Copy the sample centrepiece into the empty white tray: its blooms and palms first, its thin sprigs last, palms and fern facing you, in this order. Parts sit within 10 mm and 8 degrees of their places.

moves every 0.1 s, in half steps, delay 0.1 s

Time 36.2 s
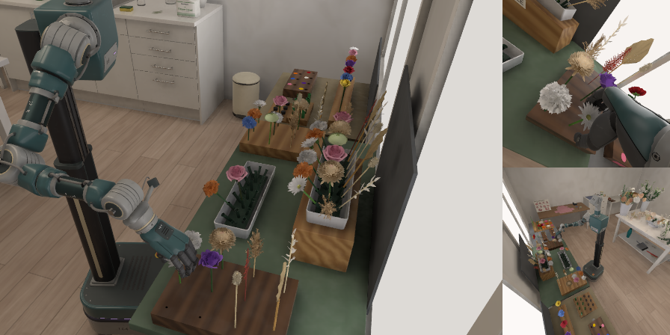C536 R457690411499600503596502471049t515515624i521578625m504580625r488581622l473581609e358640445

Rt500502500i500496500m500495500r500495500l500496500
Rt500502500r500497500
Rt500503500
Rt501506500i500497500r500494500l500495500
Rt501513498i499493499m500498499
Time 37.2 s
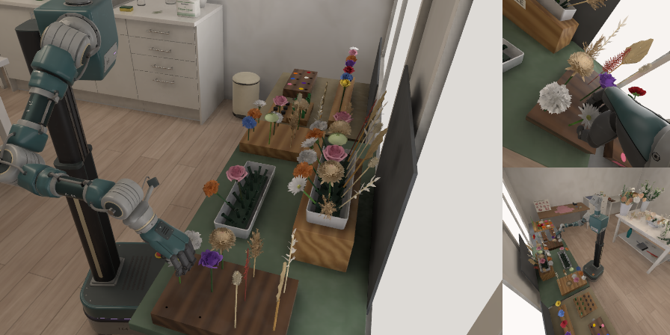C536 R457690411499600503596502471029t515526623i521571625m504569624r488568622l473570609e358640445

R499436504t500499500i500498500m500501500
R493428510t500498500i500499500m500502500e490474482
R484436524500496497500t500498500
R470454544499490490500t500500501i500498500m500500501r500499500l500498500
R456472563500482480500
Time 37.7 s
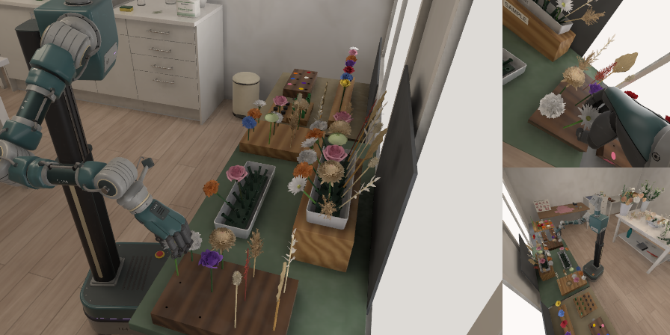C536 R456675413501600502596500472034t514522624i521570625m504571625r488566622l473569609e355636443

R446490576500478475500t501501500i500499500
R446502582500474472500
R454506585500474469500t500501500
R464510586500474469500
R478510586500474469500
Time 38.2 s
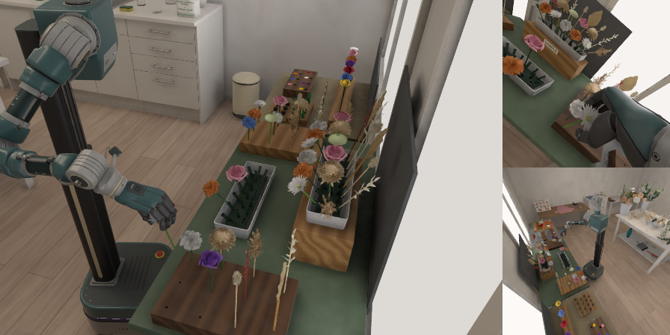C536 R446673431521598504597479490034t515521624i521570625m504570625r488565622l472567609e337640459

R495510586500472469500i500500501
R511510585500472469500t500501500
R524510584499474470500i500499500
R535512581499474470500
R543512578500474472500
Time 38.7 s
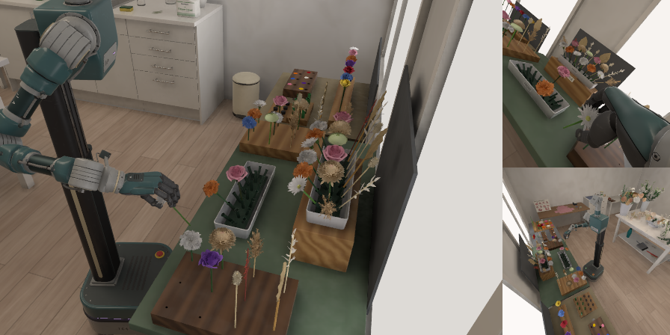C536 R447675454547587511586452514035t514521625i521571626m504570625r488565622l472567609e329644474

R548516568500476475500
R548520560500482480500
R541522544500490489500
R528518528500496494500
R515512513
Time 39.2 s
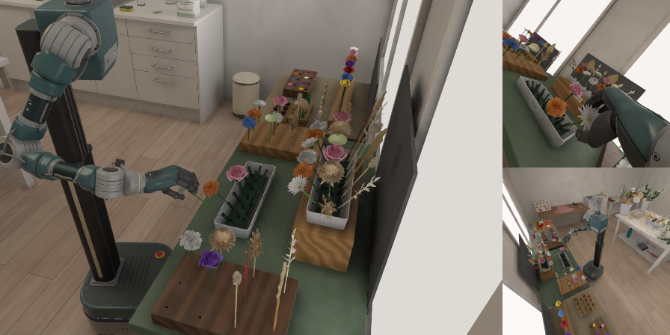C536 R459680470559578520574438526035t514521625i521571625m504570625r488565622l472567609e338654481

hold
R500502503
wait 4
R501500501
hold
hold
hold
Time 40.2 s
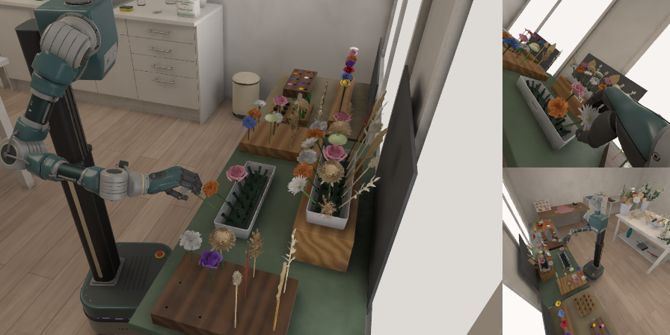C536 R460681470560578520573437526035t514521625i521571625m504570625r488565622l472567609e340655482

R503514503
R507524504
R508524506
R508512503
R508508503
R510506501497500500500
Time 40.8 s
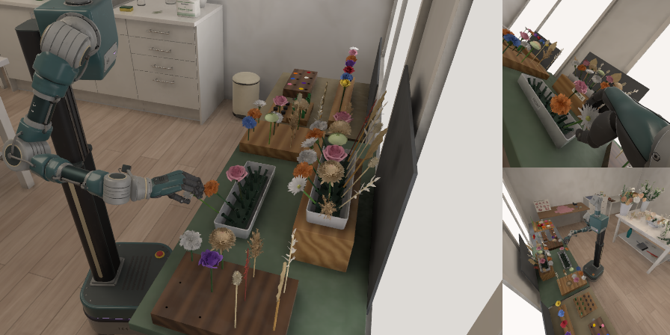C536 R462685471560578520573437526035t514521625i521571625m504570625r488565622l472567609e342657483

R514510500
R518512502
R521518504
R521524507500502500500
R518526510
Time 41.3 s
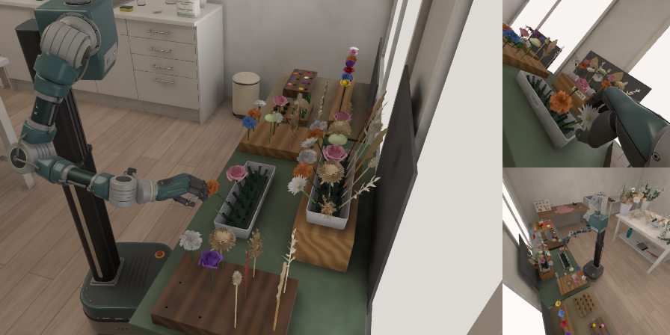C536 R465688471559578519573437527035t514521625i521571625m504570625r488565622l472567609e345658482

R516526510
R510518507
R507512504
hold
hold
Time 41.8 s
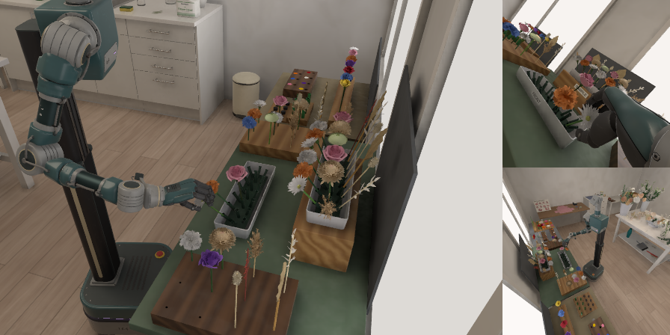C536 R469693473560578519573437527035t514521625i521571625m504570625r488565622l472567609e349661484

hold
Rt501500500
R499500501t500501500i500499500
Rt500499500i500501500m500501500r500501500l500501500
Rt500498500i500502500m500502500r500502500l500502500
Rt500497500i500503500m500503500r500503500l500503500
Rt500497500i500503500m500504500r500504500l500504500
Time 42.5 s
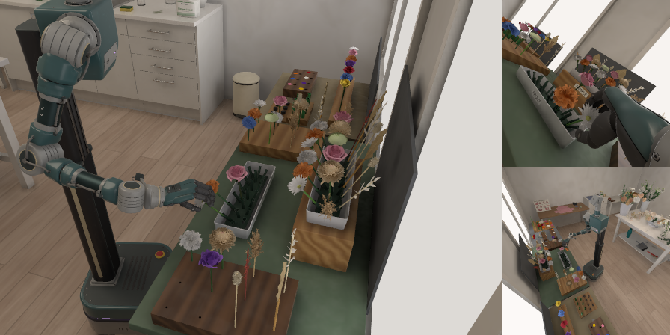C536 R469694473560578519573437527038t515519625i521572626m504572626r488567622l472568609e349661485

Rt500493500i500508500m500509500r500511500l500512500
Rt500489500i500513500m500513500r500515500l500519500
Rt500489500i500513500m500513500r500514500l501515500
Rr500512500
Rl500504499
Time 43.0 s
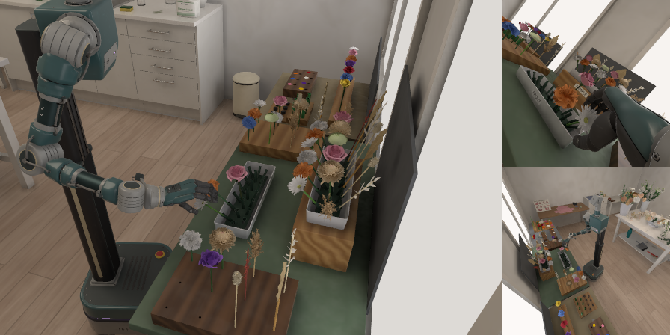C536 R469694473560578519573437527062t514508625i521585626m504585626r488582622l472588610e349661485

Rt501499500
R496494501
R489484500
R475466494
R459446490
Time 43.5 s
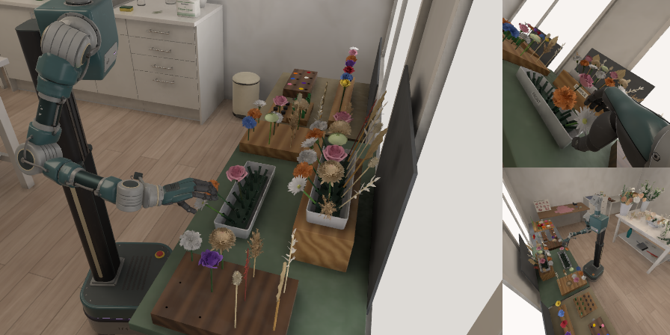C536 R468692472560578519573437526069t515505625i521589626m504589626r488589622l472591608e348660484

R456428479503506503500
R465416470506516509500
R483418463506526514500
R502428462506530517500e490480467
R514438460508534517500e516502485
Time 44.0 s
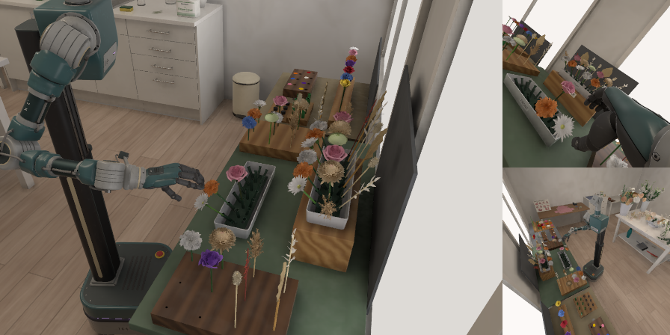C536 R460674464556582513580442515069t515505625i521589626m504589626r488589622l472591608e338653478

R521442462508536517500e538520499
R523444461508536517500e554530503
R521444459507536518500
R519444459507536518500
R517442460507536518500
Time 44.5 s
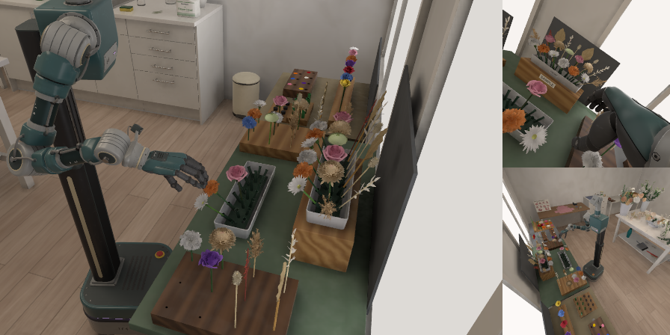C536 R464659453545589504588456485069t515505625i521589626m504589626r488589622l472591608e347657477

R516442459507536518500
R513442456507536518500
R507448453508536517500
R502454448508536517500
R497472449507534518500
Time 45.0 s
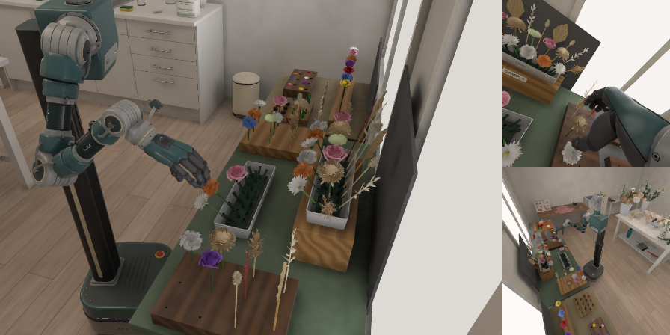C536 R467646441531595499585472455069t515505625i521589626m504589626r488589622l472591608e367659467

R495498452506532517500
R495528460507530516500
R495552472507532516500
R496564482507534518500
R497570489507536518500
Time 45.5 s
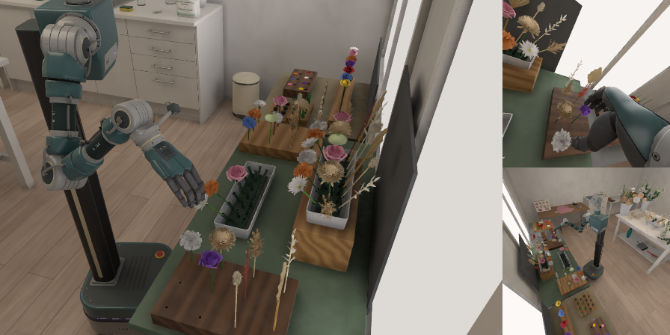C536 R466651430516599498572487431069t515505625i521589626m504589626r488589622l472591608e377656461

R499574493507536518500
R500580494507534516500
R499582496506528514500
R499578499504520510500
R499562501501512507500
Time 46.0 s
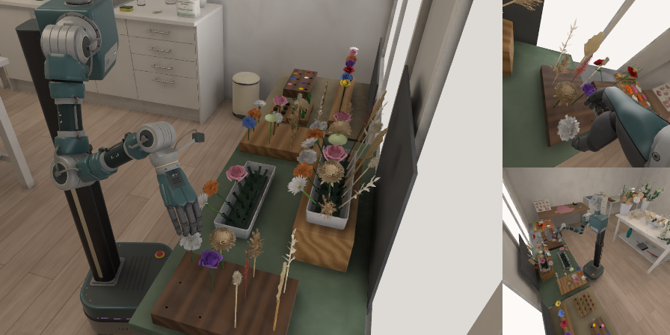C536 R465671428501600502551501414069t515505625i521589626m504589626r488589622l472591608e380660467

R497542503501506504500
R497522503
R497508503
R499502501
hold
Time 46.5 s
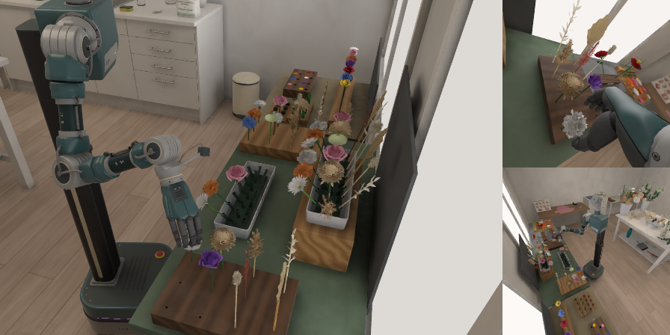C536 R465679429498600503547503412069t515505625i521589626m504589626r488589622l472591608e380661471

R499498501
hold
hold
R497496503
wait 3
R499506504
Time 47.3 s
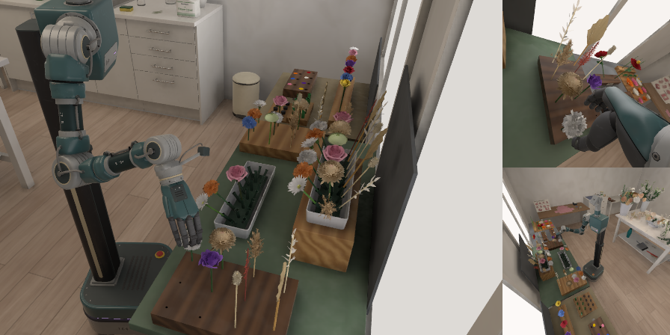C536 R465679429498600503547503412069t515505625i521589626m504589626r488589622l472591608e380661471

R499516507
R497534508
R499548507
R497554506
R499550504
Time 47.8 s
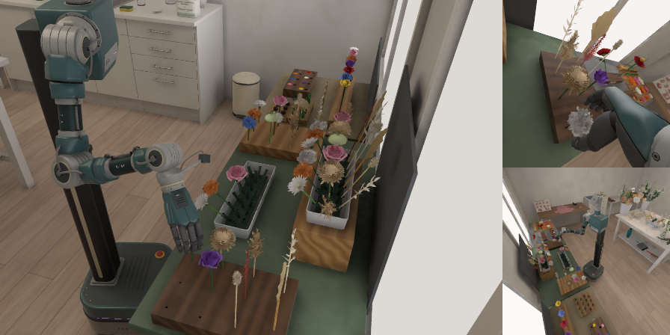C536 R465687430498600503547503412069t515505625i521589626m504589626r488589622l472591608e378662473

R499536501
R499522501
R497508503499498499500
R497502503
hold
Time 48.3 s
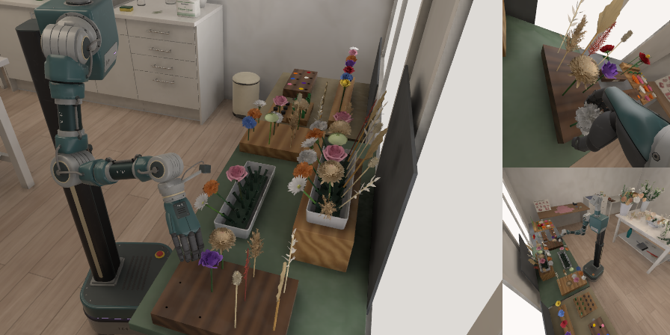C536 R465694430498600502547503412069t515505625i521589626m504589626r488589622l472591608e376663476

hold
Rt500505500i500495500m500494500r500495500l500495501
Rt500510500i500489500m500489500r500490500l500489501
Rt500511500i500489500m500488500r500489500l500488500
Rt500510500i500494500m500495500r500494500l500491499
Rt500502500i500495500m500495500r500495500l500497500
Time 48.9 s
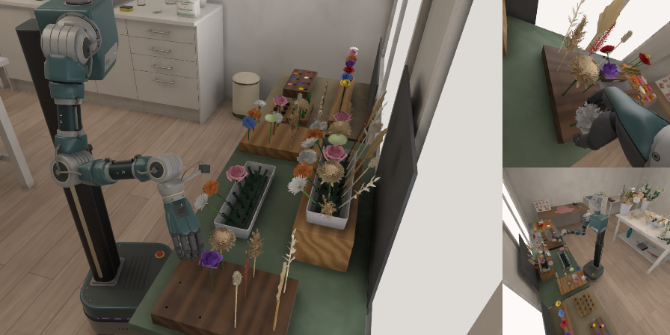C536 R465694430499600502548502412051t515513625i521579626m504579626r488580622l472580610e376663476

Rt500498500i500499500m500499500r500495500l500497500
Rt500505499i499496499m500497499r500494500l500496500
Rt501515498i499493499m500497499
Rt501519496i499490498m500495498
Rt501516497m500497499
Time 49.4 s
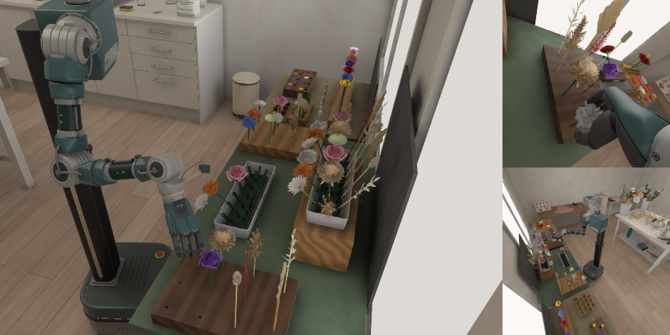C536 R465694430499600502548502412041t515518624i521575625m504574625r488572622l472574609e376663476

R499490501t501515497i500487498m500495499r500496500l500496500
R499480501t500511498i500489498m500497500
R499462501t500507499i500491499
R499448501t500502500i500495500m500500501r500497500l500498500
R499444504t501499501i500497500m500501501
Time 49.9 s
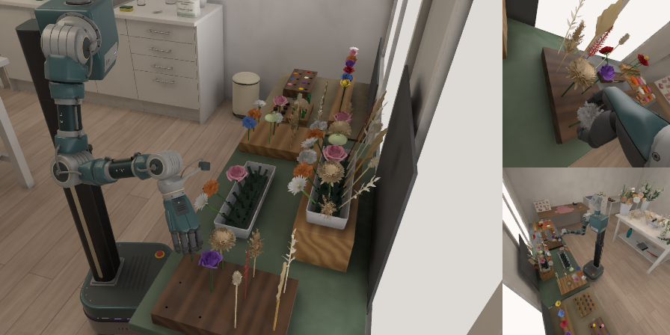C536 R465690430499600502548502412029t515526623i521571624m504568624r488568622l472570609e377663475

R499456507t501498501
R503472523500500497500t501498500i500498500m500501500e503498494
R507484544497498491500t500499500i500499500
R508490562492494483500t500499500m500501500
R508494568489490474500t500501500i500498500m500499500r500498500l500498500
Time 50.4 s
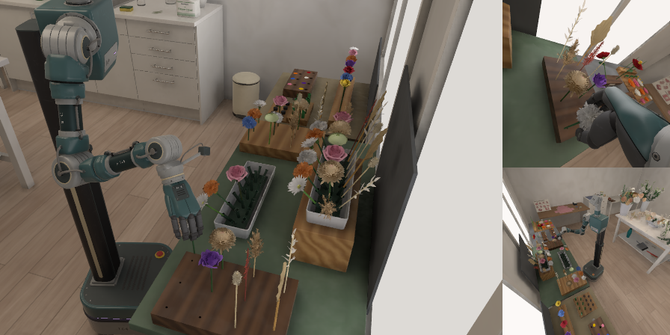C536 R466681434501600501548500412034t515521624i521570625m504569625r488566622l472568609e378663474

R502496565486490469500t500501500i500499500
R500498559483488466500
R500496557482488467500e426498536
R498494555482488467500e425490518
R495492555480488469500t500500501e426484508
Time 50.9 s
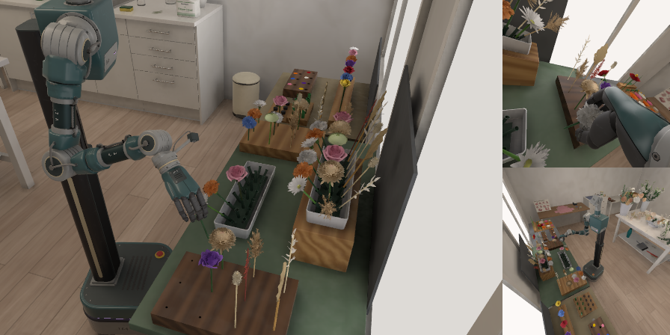C536 R469679448527596489553476419034t515521624i521570625m504569625r488564622l472567609e364665486

R493490555480486469500e429482508
R491484559480486469500m500501501e435478505
R487480566480484472500e438476500
R483474576478482474500e441472494
R477464588476478479500e446470486
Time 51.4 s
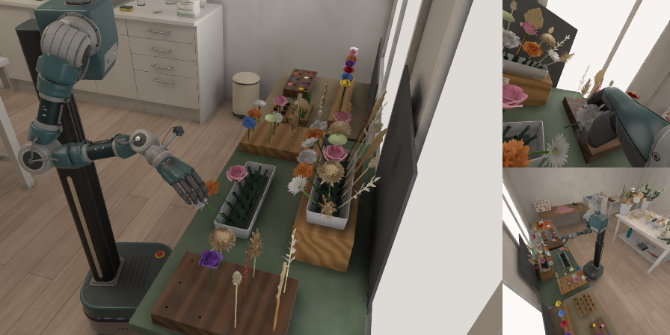C536 R468675462553582478552449432036t515519625i521571625m504569625r488564622l472567609e347660488

R474458596476476481500e451472490
R471460599475476483500e455474500
R474466602476474490500e466480500
R480472605480474500500e480486497
R492488600487474510500e501500496
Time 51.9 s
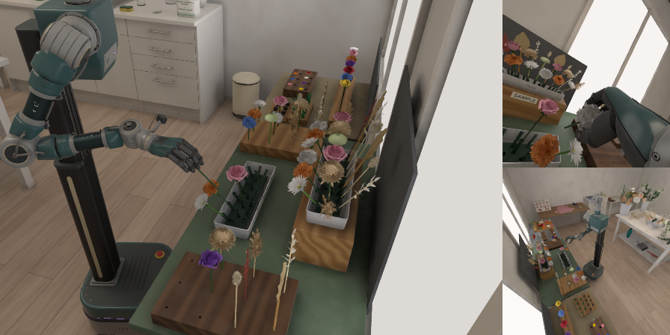C536 R462665486569568475554428456036t515519625i521571625m504570626r488564622l472567609e335654488

R508508591494476520500e524512493
R525532571498478527500e548524483
R541554550501478530500e565526469
R548566529504482527500e568524466
R545564512506488520500e560518472
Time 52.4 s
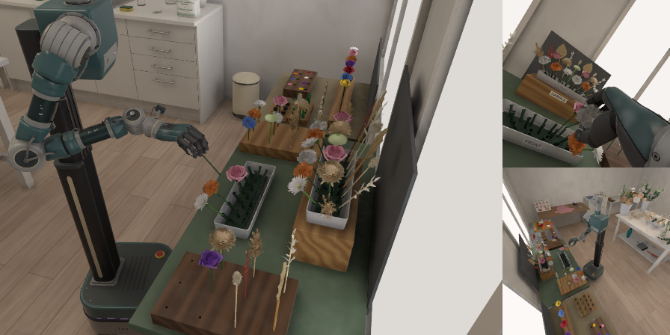C536 R465669506561577485573437472036t515519625i521571625m504570625r488564622l472567609e342657485

R534550503503494511500
R521534502
R510518501501498501500
hold
R500500500
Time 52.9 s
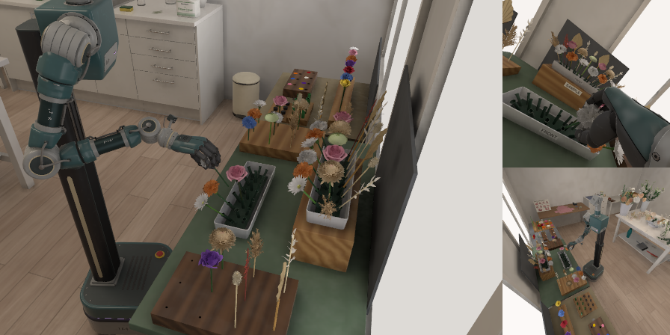C536 R473681508554583491580445476036t515519625i521571625m504570625r488564622l472567609e351661482

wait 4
R500500503
R500502503
hold
hold
hold
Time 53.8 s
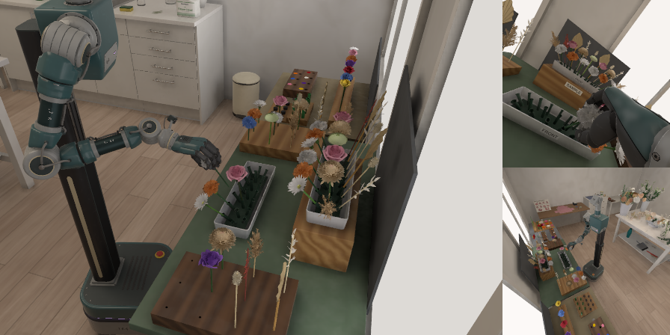C536 R473681508554583491580445476036t515519625i521571625m504570625r488564622l472567609e352661482

R504510499497502497500
R509520497497502494500
R511524497497502494500
R513518496
R514514494
R516516493
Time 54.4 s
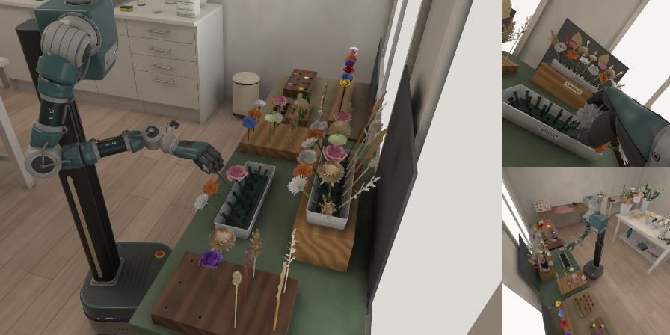C536 R475685507557582489578442476036t515519625i521571625m504570625r488564622l472567609e352661485

R517522494
R518526496
R517528500e517506500
R516526502t500501499
R511520503
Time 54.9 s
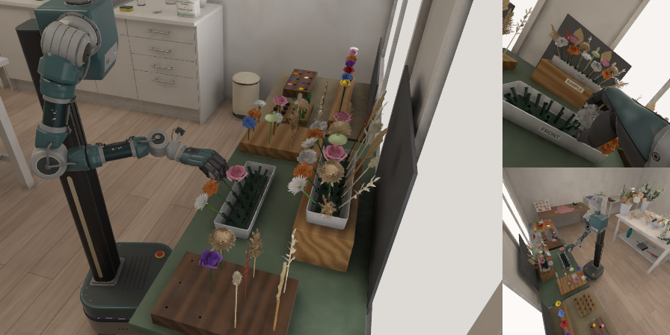C536 R480691505557582489578442476036t515519625i521571625m504570625r488564622l472567609e355663485

R506512503
R501506504
hold
hold
R499498501
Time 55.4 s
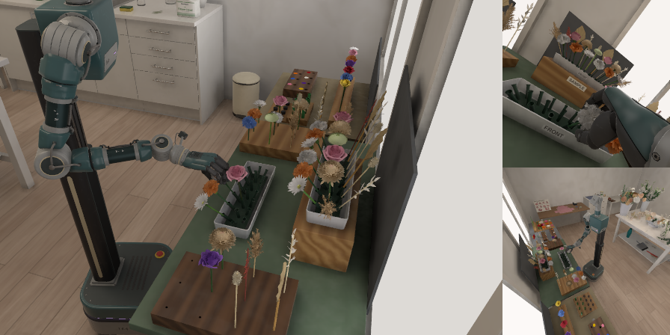C536 R481694505557582489578442476035t515520624i521570625m504570626r488564622l472567609e357664486

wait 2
Ri500499500
Rt500499500i500501500m500501500r500501500l500501500
Rt500498500i500502500m500502500r500502500l500502500
Rt500497500i500503500m500503500r500503500l500503500
Rt500497500i500503500m500504500r500504500l500504500
Rt500492500i500509500m500511500r500511500l500512500
Rt500489500i500513500m500514500r500518500l500517501
Rt500492500l501514500
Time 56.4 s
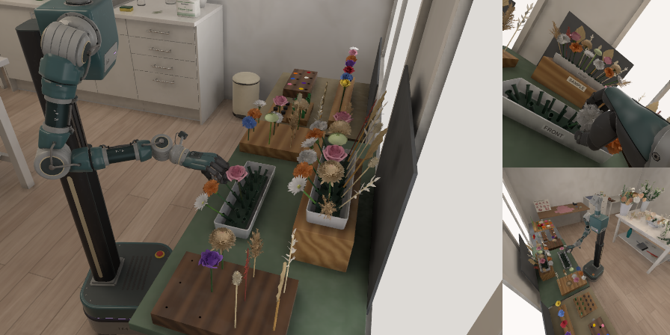C536 R481694505557582489578443476046t515515624i521576625m504576626r488570622l472573609e357664486

Rr500511499
Rl501504499
hold
hold
hold
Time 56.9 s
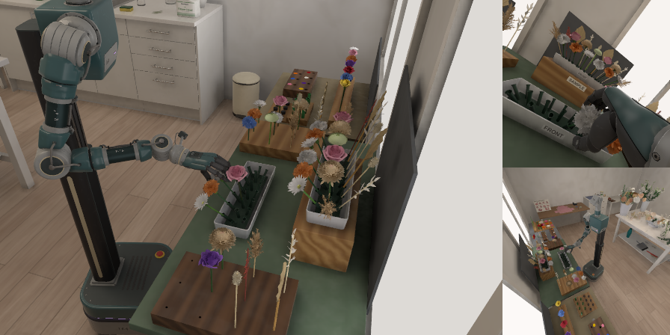C536 R481694505557582489578443476064t515507624i521586625m504587626r488587621l473590609e357664486

R494494503
R490486504
R476470507
R462448510
R459434507500500503500
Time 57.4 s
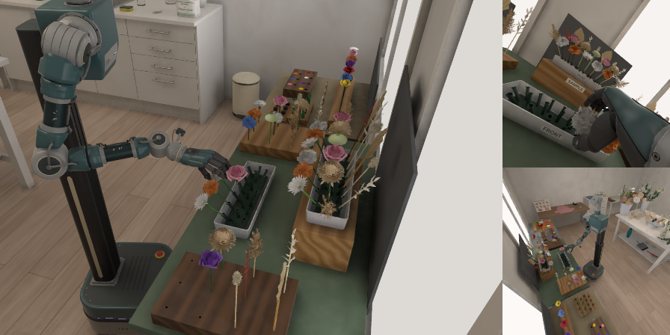C536 R478690506557582489578443476064t515507624i521586625m504587626r488588621l473590609e355663485

R465428498
R487428479501500510500e516486442
R513430453504500518500
R540434432507498527500
R553446423505498531500
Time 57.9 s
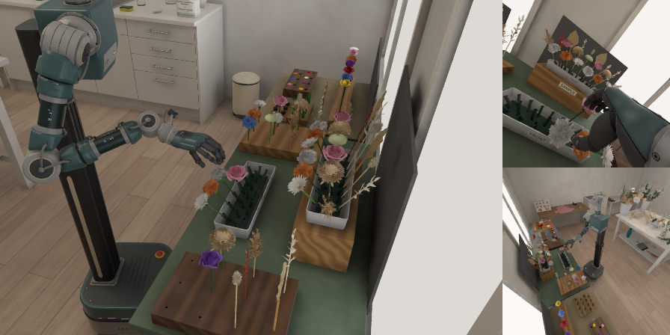C536 R475673500549587491583450474064t515507624i521586625m504587626r488588621l473590609e356659475

R556452417505498534500
R554458413505500534500
R549462407507500533500
R540466404508500534500
R529468398508500534500
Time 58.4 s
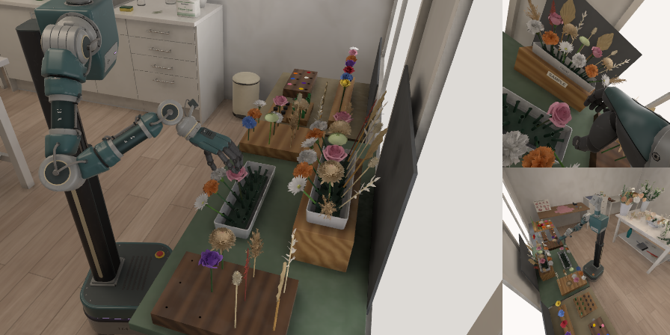C536 R488663477522597497594478473064t515507624i521586625m504587626r488588621l473590609e381651453

R519470394508500531500
R506474393506500525500
R498478393504500518500
R491486394503500511500
R488492394
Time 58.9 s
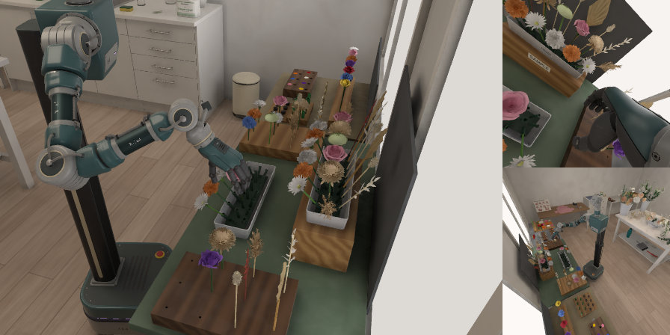C536 R490657449499600503596501472064t515507624i521586625m504587626r488588621l473590609e390636440

R485508397
R485524405
R488542428
R492552455
R494550480
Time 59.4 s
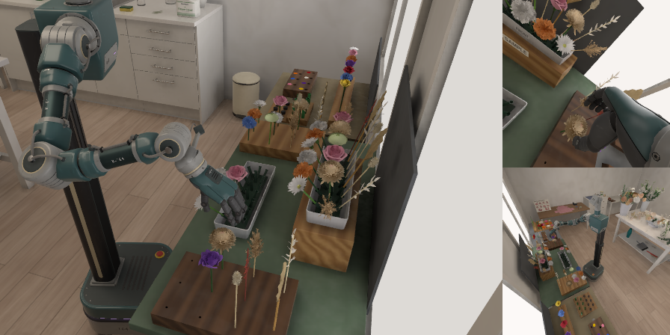C536 R487661427498600504596503472064t515507624i521586625m504587626r488588621l473590609e384632436

R496538493
R497520500
R497508503
hold
hold
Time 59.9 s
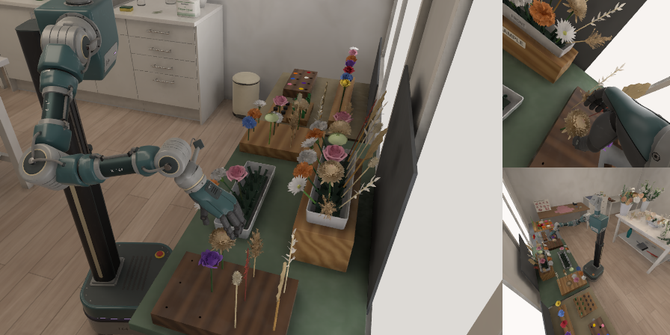C536 R486669424498600503596503472064t515507624i521586625m504587626r488588621l473590609e383634437

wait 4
R497496503
hold
hold
hold
R496508499t500495500i500505500m500505500r500504500l500504499
R496522496t500491500i500510500m500509500r500509500l499507497
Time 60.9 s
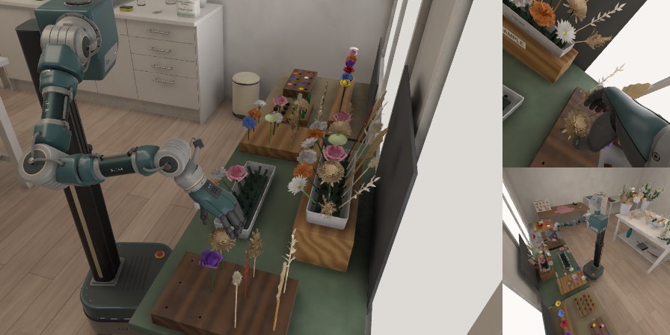C536 R486669424498600503596503472064t515507624i521586625m504587626r488588621l473590609e382634437

R496544496
R499560499499502499500
R497568500
R499560501
R497544503
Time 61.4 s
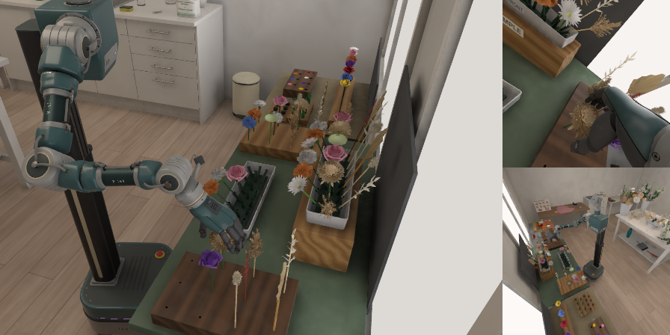C536 R486683423498600503596502471083t515498624i521596625m504595626r487596621l473593608e381638440

R499526501
R497512503
hold
hold
hold
Rt500507500i500493500m500495500r500493500l500493501
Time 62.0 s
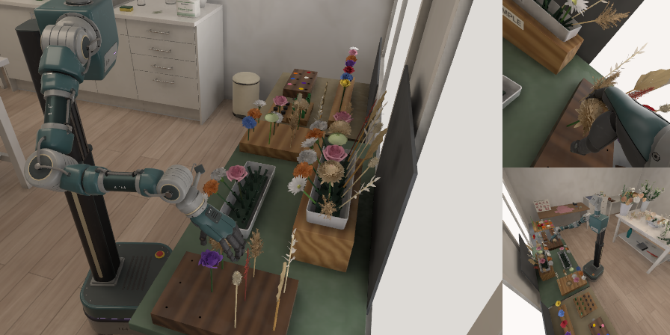C536 R485688423499600503596502471083t515498624i521596625m504595626r487596621l473593608e381641442

Rt500512500i500488500m500489500r500488500l500488501
Rt500513500i500487500m500488500r500487500l500489501
Rt500512500i500488500m500488500r500488500
Rt500503500i500498500m500500499r500494500l499501499
Rt501509500i499496500m500499500r500496500l500500499
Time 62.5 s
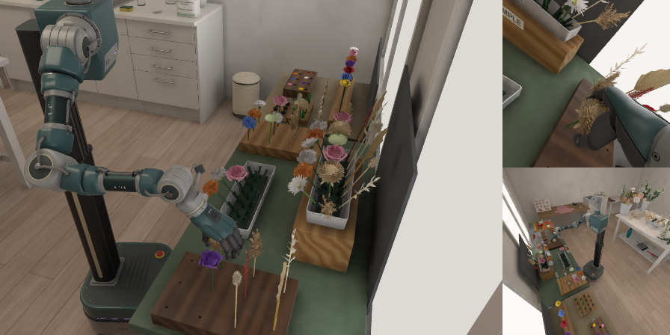C536 R485688423499600503596502471053t515512624i521581625m504581626r488580621l473580610e381640442

Rt501516498i499492499m500498499
Rt501519497i499489499m500495499l500499500
R499492501t501515498i500489499
R499480501t501515498i500485499m500495500r500496500l500496500
R499456501m500495500r500495500l500495500
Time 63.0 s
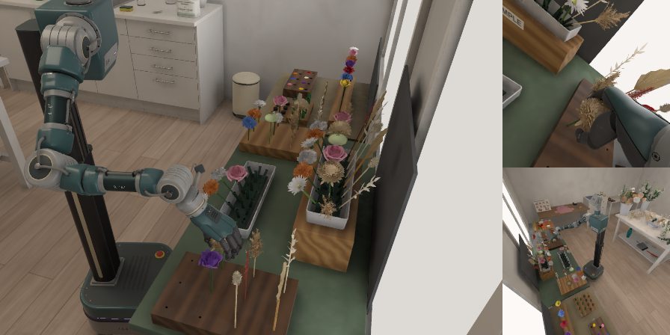C536 R485688423498600503596502471044t515520623i521580625m504579624r488578621l472580609e381640442

R499432501t500510499i499489499
R497422511t500506499i499492499m500500501
R498428527504500499500t500502500i499494499m500502500
R498450555510500496500t501499500i500496500m500503500
R500470585514498492500t501498500i500498500
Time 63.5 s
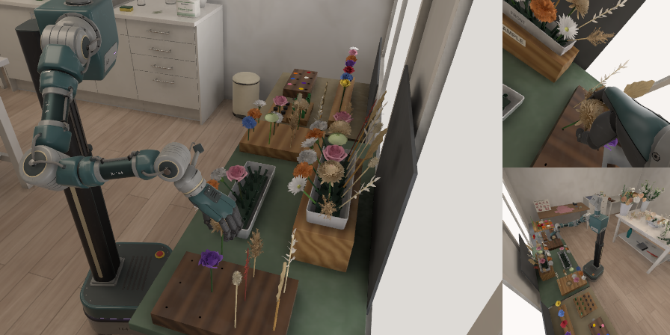C536 R486672426500600505596502471040t514521623i521576625m504576625r488573621l472575609e382636439

R498484606517498489500t500499501
R498488615518500487500t500499501i500499501m500501501
R499494616518500487500
R499504616518500487500i500499500
R499512605517498489500t500501500i500499500m500501500
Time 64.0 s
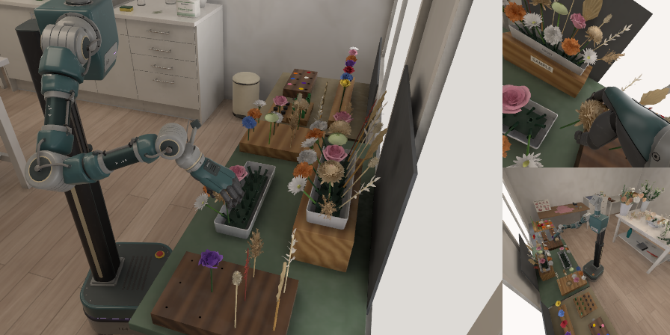C536 R487668453510598519596496471046t515516625i521577626m504578625r488573621l472575609e379643445

R500516588513498490500t500501500
R498516564509500494500
R498512544t500500499i500499500
R498506524
R500502511
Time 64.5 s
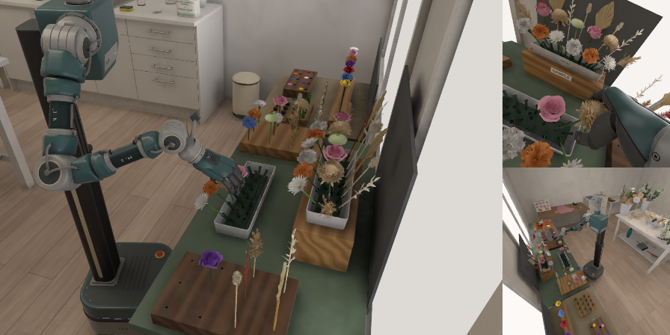C536 R488671470515595527595493471047t515516624i521577626m504579625r488573621l472575609e378652454

R499500504
Rt500502501m500499500
Rt501503501i500498500
Rt501504500r500499500l500499500
R497498500499498504500m500499500r500498500
